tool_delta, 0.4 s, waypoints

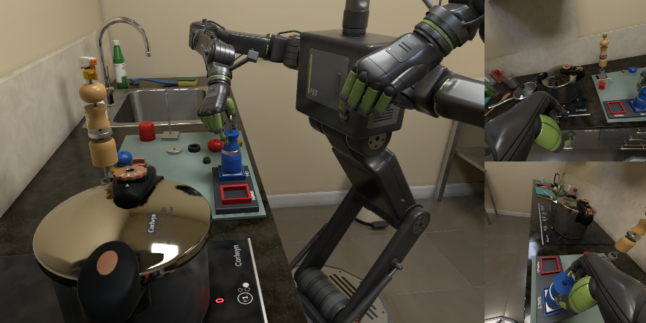R -32 355 860, 31 94 -15, -45 0 -89, 15, tips 15 26 124, 16 66 125, 6 45 63, -10 43 56, -22 42 51. L 182 189 563, -18 92 34, 90 1 44, 14, tips 15 -27 124, 15 -67 126, 6 -43 74, -10 -40 66, -22 -39 60. Base. Camera 487, 0 44 90, 100 0 0

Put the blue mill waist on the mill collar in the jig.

R500500500500500500504t500496500i500504500m500500500r500500500l500500500 L500500500500500500501t500500500i500500500m500500500r500500499l500500500 B500500500
